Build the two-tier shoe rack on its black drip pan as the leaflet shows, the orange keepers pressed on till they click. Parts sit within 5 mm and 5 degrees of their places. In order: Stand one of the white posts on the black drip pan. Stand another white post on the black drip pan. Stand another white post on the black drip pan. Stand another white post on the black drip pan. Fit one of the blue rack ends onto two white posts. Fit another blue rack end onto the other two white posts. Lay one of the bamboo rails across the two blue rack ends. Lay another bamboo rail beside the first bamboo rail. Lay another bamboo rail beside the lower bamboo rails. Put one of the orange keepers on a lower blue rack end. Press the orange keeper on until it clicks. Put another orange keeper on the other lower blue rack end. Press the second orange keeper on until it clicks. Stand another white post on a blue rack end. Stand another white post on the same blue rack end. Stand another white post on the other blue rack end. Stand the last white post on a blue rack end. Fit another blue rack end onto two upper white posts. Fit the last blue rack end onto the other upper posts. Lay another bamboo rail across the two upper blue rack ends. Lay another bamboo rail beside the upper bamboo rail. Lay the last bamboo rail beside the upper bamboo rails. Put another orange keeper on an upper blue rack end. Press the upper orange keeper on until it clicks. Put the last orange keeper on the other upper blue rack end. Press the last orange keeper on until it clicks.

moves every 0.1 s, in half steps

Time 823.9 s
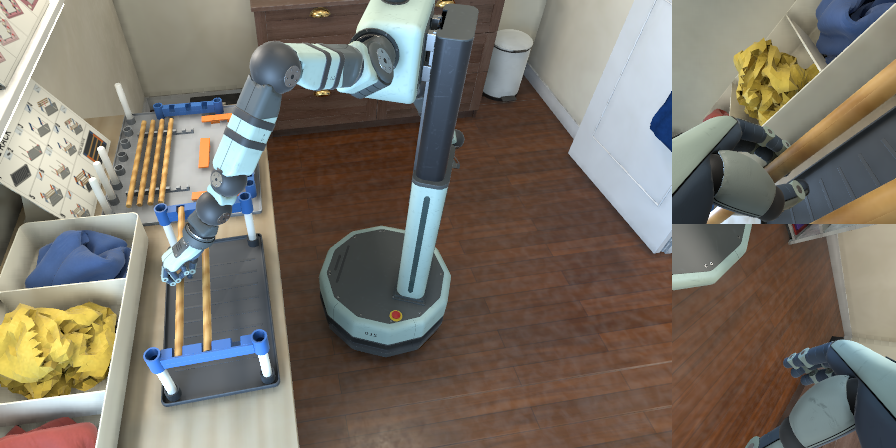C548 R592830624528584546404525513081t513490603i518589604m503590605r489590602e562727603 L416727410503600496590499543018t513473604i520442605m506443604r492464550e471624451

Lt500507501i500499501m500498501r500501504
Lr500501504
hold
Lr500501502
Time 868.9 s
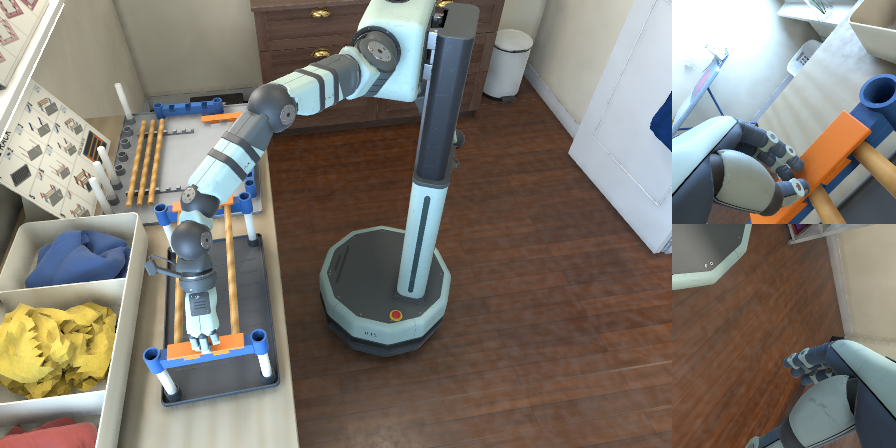C548 R592830625528585546404525513081t513490603i518589604m503590605r489590602e563726602 L436717365500600499480501598005t513469604i520452605m505452605r492466556e467644446

hold
Li500499501m500499501
hold
L503516500t500506501i500494501m500494501
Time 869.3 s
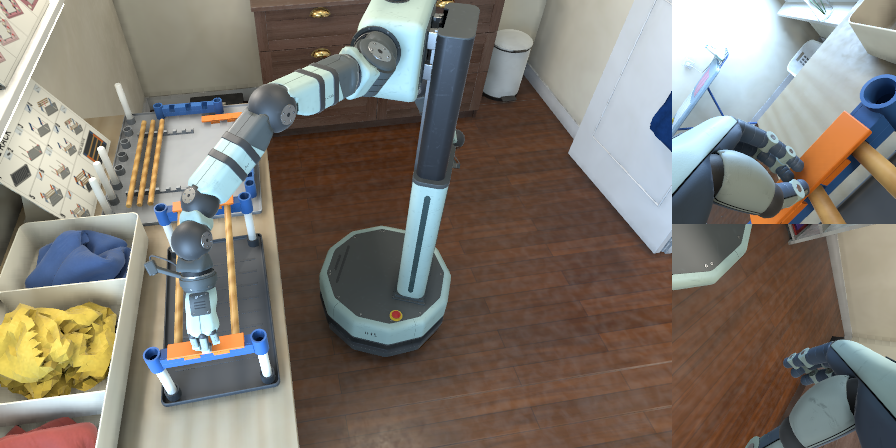C548 R592830625528585546404525513081t513490603i518589604m503590605r489590602e563726602 L436717365500600499480501598005t512470604i520452605m505452605r492466556e467644446

L500482503501500498500t501510501i500489501m500489501
L496456507499502502500t501516500i501483500m500484500
L492438516t500512500i500486500m500486500
L490444534500504500500i500493500m500493500
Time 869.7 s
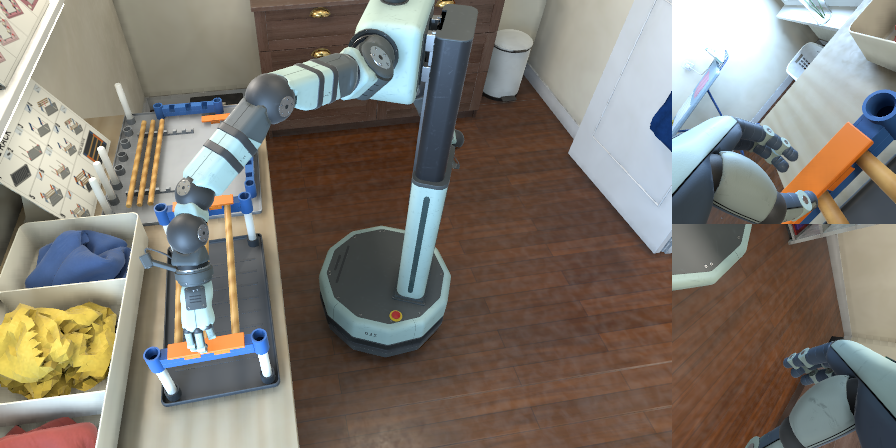C548 R591830624528584546404525513081t513490603i518589604m503590605r489590602e563727602 L435713365499600499481500598030t513481605i520439606m505439605r492466556e468636447

L482458547498506499500m500498500
L477476546498506499500i500501500
L478486536500506500500
L486492523
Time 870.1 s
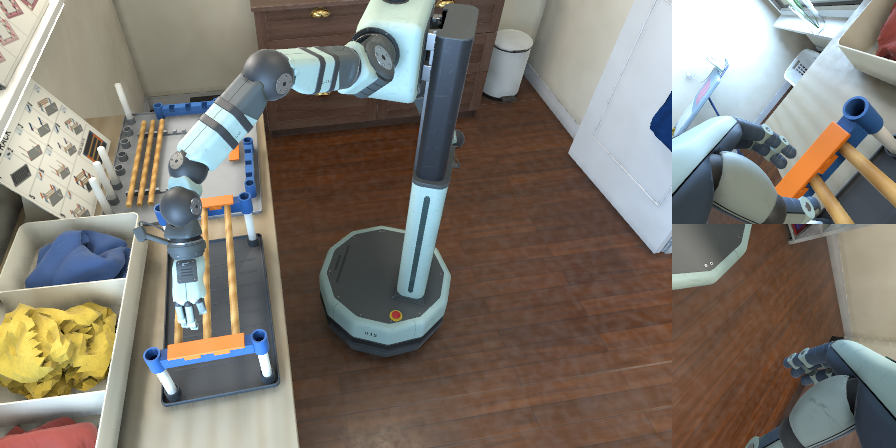C548 R592830625528584546404525513081t513490603i518589604m503590605r489590602e563727603 L431705374499600499485501599039t513486605i520435606m505435605r492466556e467628452

L495496512
hold
hold
L503498503
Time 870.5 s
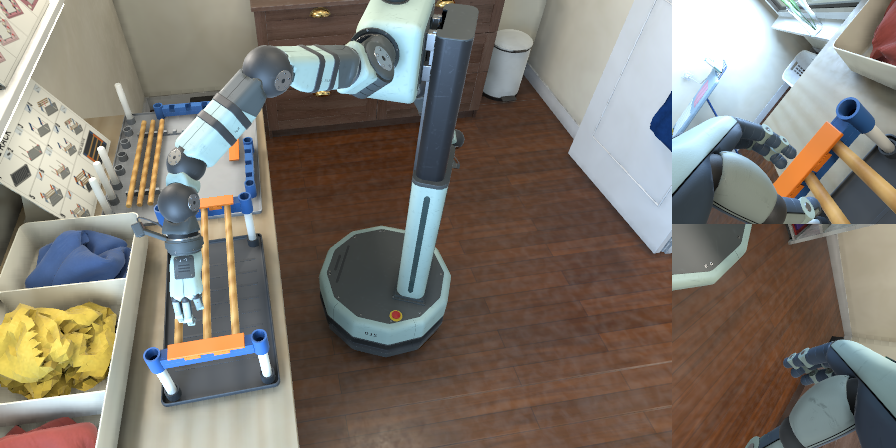C548 R592830624528584546404525513081t513490603i518589604m503590605r489590602e563727603 L430705376499600499485501599039t513486605i520436606m505435605r492466556e467627452

B502499498
B507494491
B514487481
B522480470
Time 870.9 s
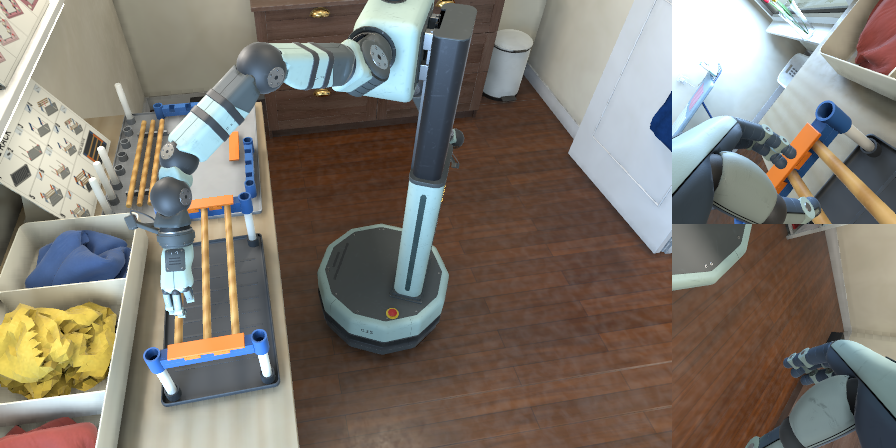C548 R592830626529584545404524516081t513490603i518589604m503590605r489590602e562726605 L422705383499600500489500599039t513486605i520436606m505435605r492466556e463627457

B529474460
B536467451
B541462444
B545458438
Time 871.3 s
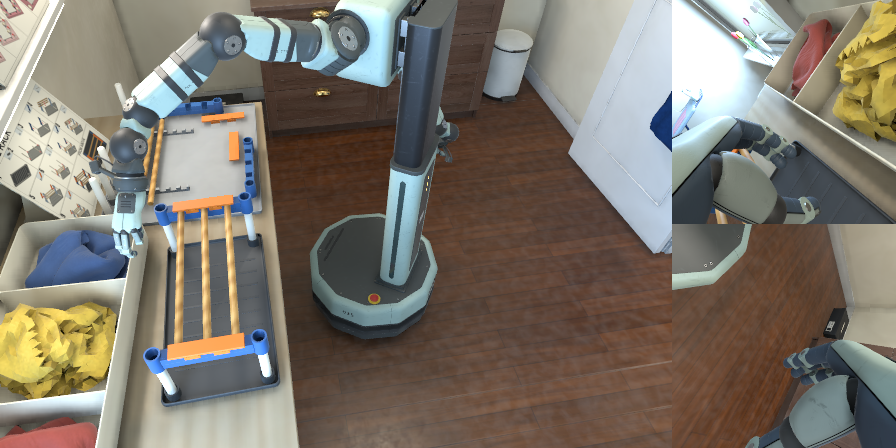C548 R592830637536584540408525530081t513490603i518589604m503590605r489590602e560726619 L388705421499600499503501600039t513486605i520436606m505435605r492466556e442626485

B548454433
B550451430
B551450428
B551450427
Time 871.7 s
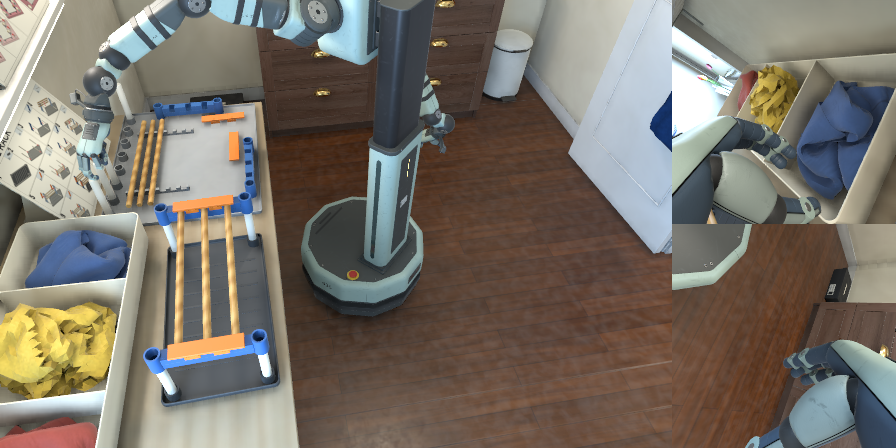C548 R595830652543584532416525548081t513490603i518589604m503590605r489590602e560726639 L352705482499600499524501597039t513486605i520436606m505435605r492466556e418626532

B550451428
B549453431
B546456436
B542460442
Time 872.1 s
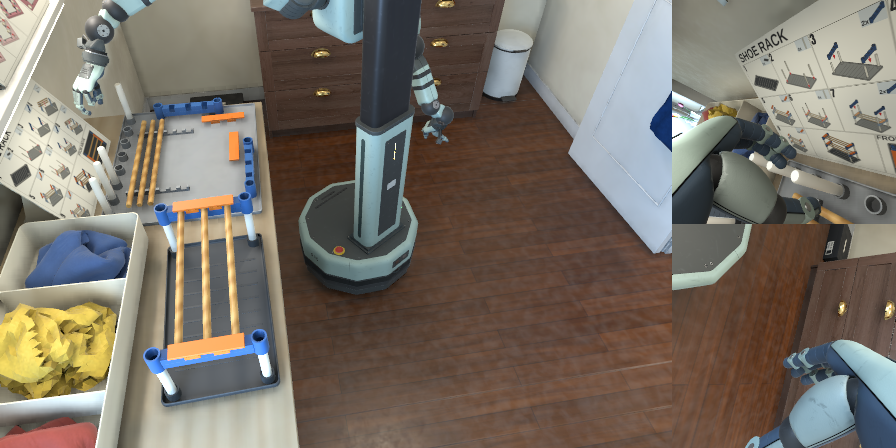C548 R601830664549584523427525563081t513490603i518589604m503590605r489590602e564726659 L329705545499600499542501591039t513486605i520436606m505435605r492466556e403627583

B537465449
B531471457
B524478466
B517484476
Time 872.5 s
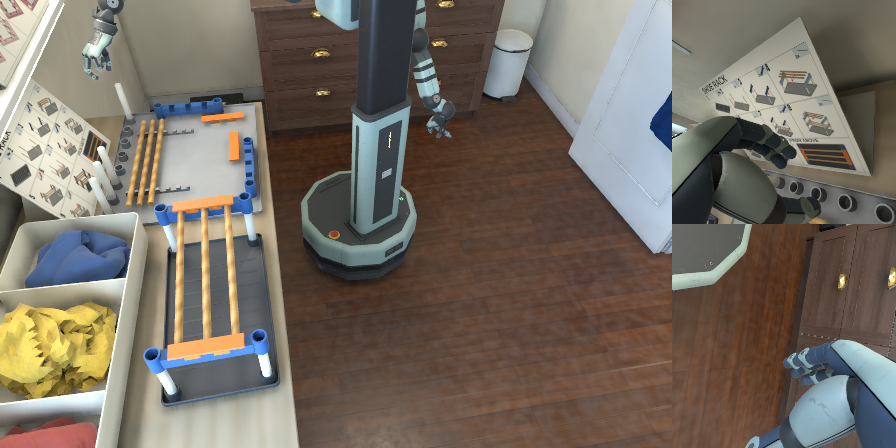C548 R606830671551584517435525572081t513490603i518589604m503590605r489590602e570726672 L322704585499600499552501585039t513486605i520436606m505435605r492466556e400627617

B510491486
hold
hold
hold
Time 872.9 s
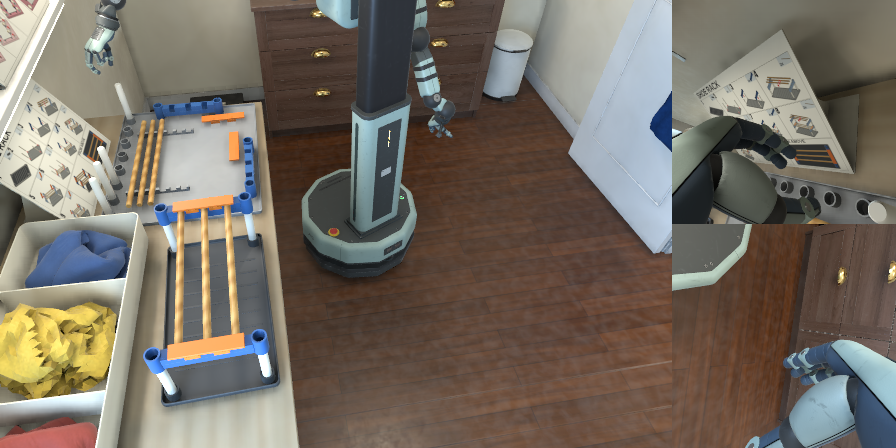C548 R607830672551584517436525573081t513490603i518589604m503590605r489590602e571726674 L321705589499600500554501584039t513486605i520436606m505435605r492466556e400627623

hold
hold
hold
hold
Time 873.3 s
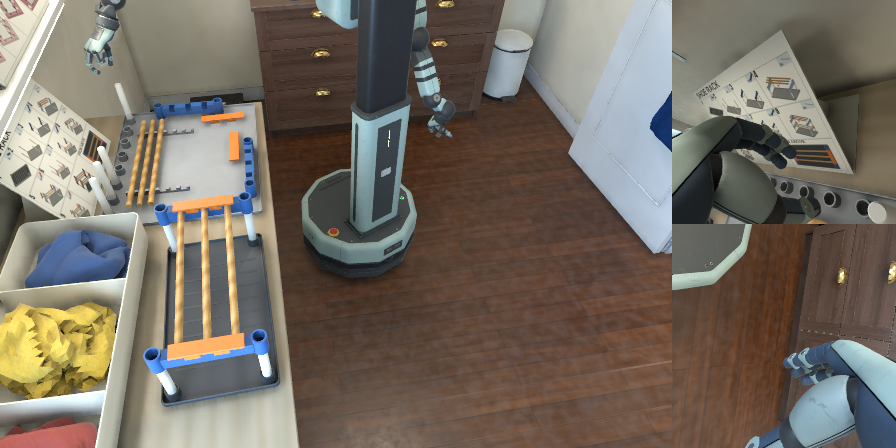C548 R607830672551584516436525573081t513490603i518589604m503590605r489590602e571726674 L321705590499600500554501584039t513486605i520436606m505435605r492466556e400627623

hold
hold
L504514511500502500500
L505532525500504500500
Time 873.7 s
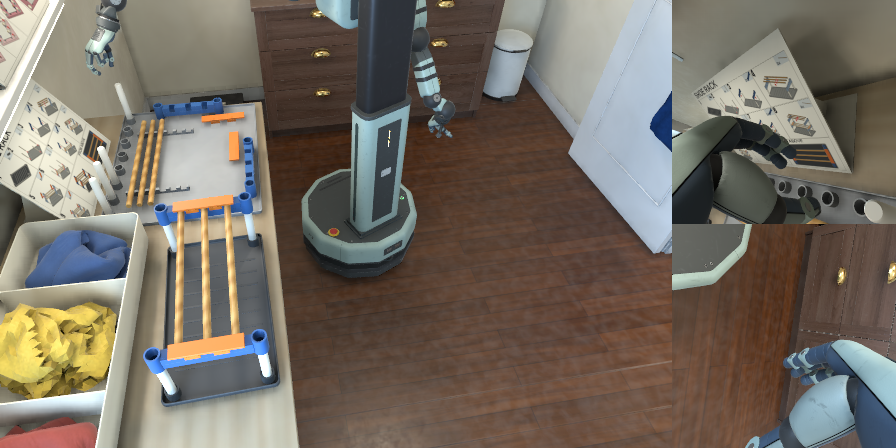C548 R607830672551584517436525573081t513490603i518589604m503590605r489590602e571726674 L321706590499600500554501584039t513486605i520436606m505435605r492466556e400627624

L505550535500504497500
L505556538500504497500
L506550534500504497500
L505536525501504498500
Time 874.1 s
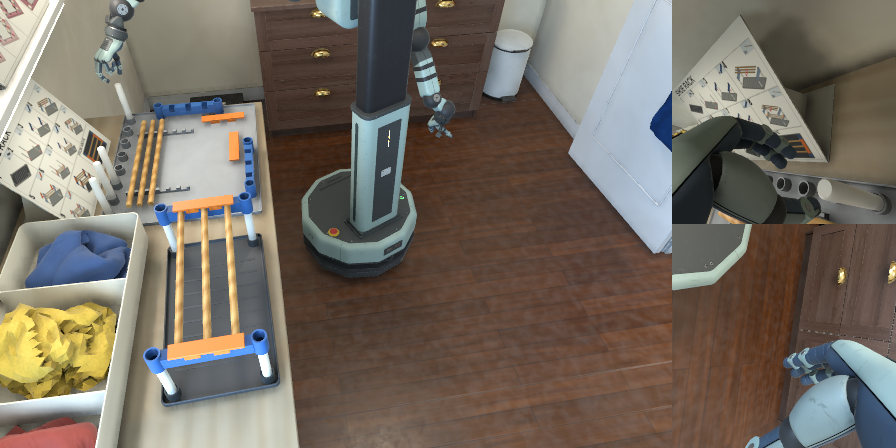C548 R607830672551584516436525573081t513490603i518589604m503590605r489590602e571727674 L322718598501600499557500582039t513486605i520436606m505435605r492466556e398632627

L504518514
hold
hold
hold
hold
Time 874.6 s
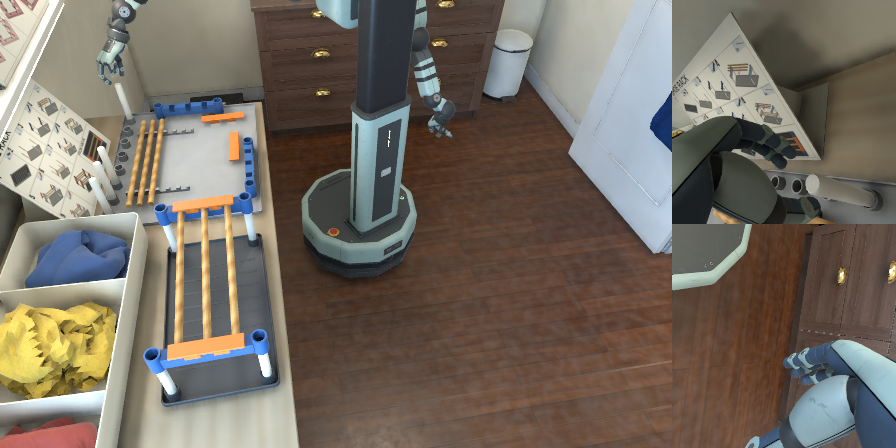C548 R607830672551584516436525573081t513490603i518589604m503590605r489590602e571726674 L322719599501600500557499582039t513486605i520436606m505435605r492466556e397634628

L501510498499502502500t500498500i500503500m500502500
L501522498t500495500i500506500m500505500
L501534498t500495500i500506500m500505500
L503540500t500495500i500506500m500505500
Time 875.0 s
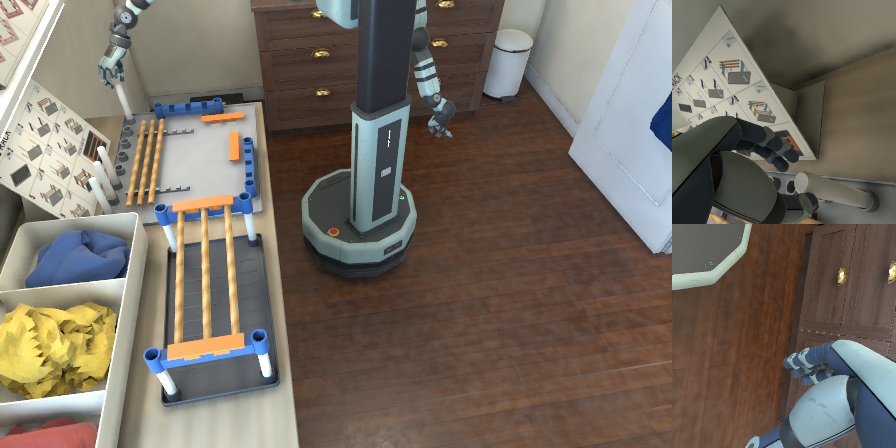C548 R607830672551584516436525573081t513490603i518589604m503590605r489590602e571726674 L322723599501600499558500581030t513483605i520441606m505439605r492466556e396637628

L504538498t500495500i500506500m500505500
L503526500t500495500i500506500m500505500
L503512500500500500500t500495500i500507500m500505500
Lt500495500i500507500m500505500
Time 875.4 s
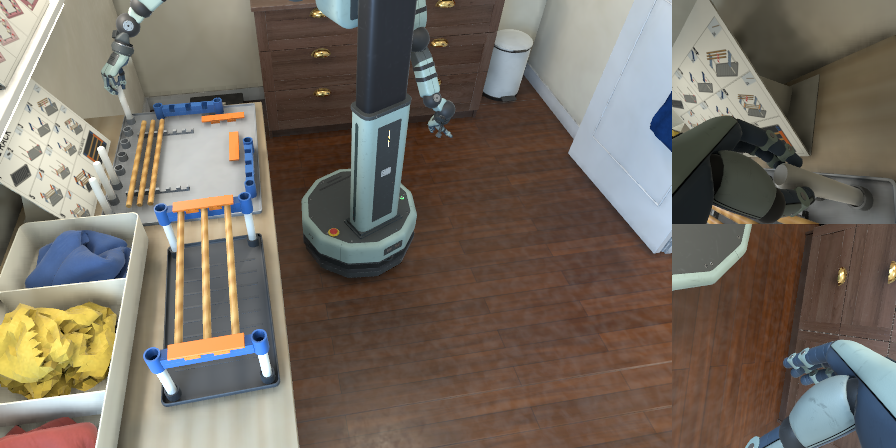C548 R607830672551584516436525573081t513490603i518589604m503590605r489590602e571726674 L322730599501600499558500582017t513477605i520449606m505446605r492466556e395641628

Lt500495500i500507500m500505500
Lt500500499i499501499m500505500
Lt500500499m500506500
Lt501492498i499506498m500501499
